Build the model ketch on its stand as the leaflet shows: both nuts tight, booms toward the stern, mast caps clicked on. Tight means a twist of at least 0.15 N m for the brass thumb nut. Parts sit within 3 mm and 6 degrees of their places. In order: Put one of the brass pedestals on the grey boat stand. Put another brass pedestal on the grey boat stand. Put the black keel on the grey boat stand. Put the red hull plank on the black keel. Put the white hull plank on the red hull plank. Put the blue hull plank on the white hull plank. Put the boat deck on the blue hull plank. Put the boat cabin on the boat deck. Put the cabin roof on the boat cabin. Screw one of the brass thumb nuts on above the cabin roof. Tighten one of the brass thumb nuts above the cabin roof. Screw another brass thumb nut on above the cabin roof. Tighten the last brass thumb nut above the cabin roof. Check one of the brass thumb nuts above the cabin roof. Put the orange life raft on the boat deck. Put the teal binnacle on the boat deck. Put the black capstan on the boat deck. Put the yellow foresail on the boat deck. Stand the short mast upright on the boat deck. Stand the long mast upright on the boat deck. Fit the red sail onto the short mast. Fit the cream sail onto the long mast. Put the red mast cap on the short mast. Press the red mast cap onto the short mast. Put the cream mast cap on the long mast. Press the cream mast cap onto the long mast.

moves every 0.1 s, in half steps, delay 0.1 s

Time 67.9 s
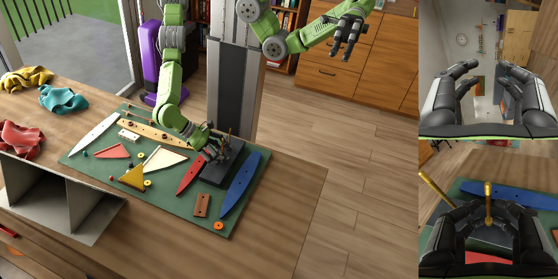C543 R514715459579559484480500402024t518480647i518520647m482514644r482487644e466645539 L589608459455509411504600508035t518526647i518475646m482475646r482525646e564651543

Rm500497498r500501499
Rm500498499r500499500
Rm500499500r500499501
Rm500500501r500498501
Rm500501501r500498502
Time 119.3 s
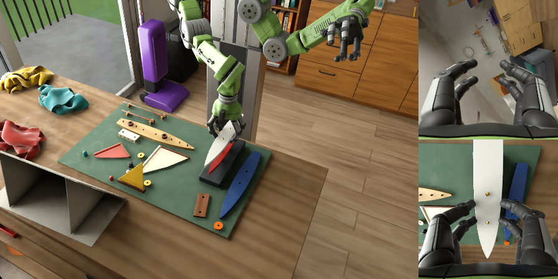C543 R515695465500600500591500459041t519471646i518528645m482527645r482470646e488638537 L589609458456509411548586485039t518528647i518473646m482472647r482528647e565653543

Ri501481494m501483495r501519495
Ri501481494m501483495r501519495
Ri501481494m501483495r501519495
Ri501481494m501483495r501519495
Ri501481494m501483495r501519495
R499500502i501481494m501483495r501518495
R499510502i501481494m501483495r501518495
R499518502i501481494m501483495r501518495
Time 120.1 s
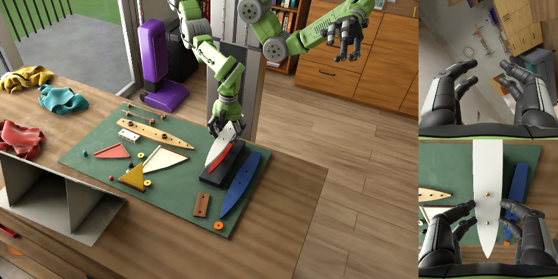C543 R515696465500600500591500459041t518471646i518528645m482527645r482470646e488638537 L589609458456509411548586485039t518528647i518473646m482472647r482528647e565653543

R499522502i501481494m501483495r501519495
R499522502i501481494m501483495r501518495
R499522502i501481494m501483495r501518495
R499522502
R499522502
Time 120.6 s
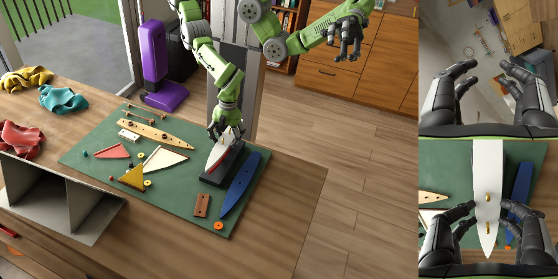C543 R515702465500600501591500459041t518471646i518528645m482527645r482470646e488639537 L589609458456509411548586485039t518528647i518473646m482472647r482528647e565653543

R499522502
R499520502
R499518502
R499510502
hold
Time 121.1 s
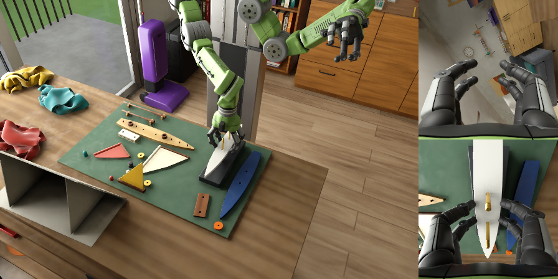C543 R515708465500600500591500458041t518471646i518528645m482527645r482470646e488640537 L589609458456509411548587485039t518528647i518473646m482472647r482528647e565653543

hold
R499500502500498500500t500507498i500490498m500491498r500509498
Rt500499500i500499500m500499500r500501500
Ri500501500m500501500r500499500
Rt500499500i500501500m500502500r500499500
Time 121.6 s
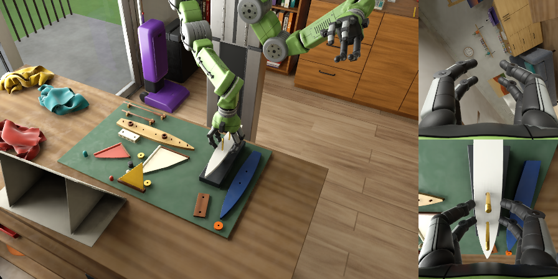C543 R515708465500600500591500459044t518469646i518530646m482528646r482468646e488640537 L589609458456509411548587485039t518528647i518473646m482472647r482528647e565653543

Rt500498500i500502500m500502500r500498500
Rt500497500i500502500m500502500r500498500
Ri500502500m500502500r500498500
Ri500502500m500502500
Ri500502500m500503500
Rt500499501i500502501m500503501r500499501
